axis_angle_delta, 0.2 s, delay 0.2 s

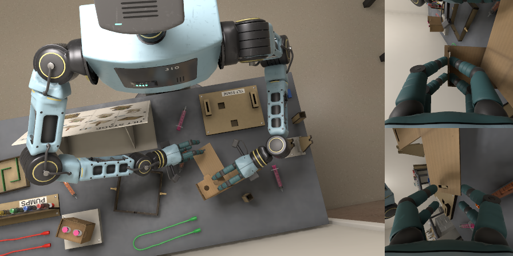R 258 76 860, -18 83 -53, 11 -52 -85, 40, tips 19 -28 131, 19 28 131, -19 27 131, -19 -28 131. L 387 140 959, 35 -86 -38, -15 35 -93, 0, tips 19 6 130, 19 -7 130, -19 -7 130, -19 6 131. Base. Camera 446 44 2101, -21 3 -98, 13 99 0

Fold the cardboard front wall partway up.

right position: 3.1 -0.4 3.5; rotation: 0.93 0.36 0.00 8.8; gripper: 4.0; thumb: 0.0 0.0 0.0; index: 0.0 0.0 0.0; middle: 0.0 0.0 0.0; ring: 0.0 0.0 0.0
left position: 0.0 -0.1 -3.0; thumb: 0.0 -1.2 -0.6; index: 0.0 2.1 -1.2; middle: 0.0 1.9 -1.1; ring: 0.0 -2.3 -1.4
base: 0.0 0.0 0.0
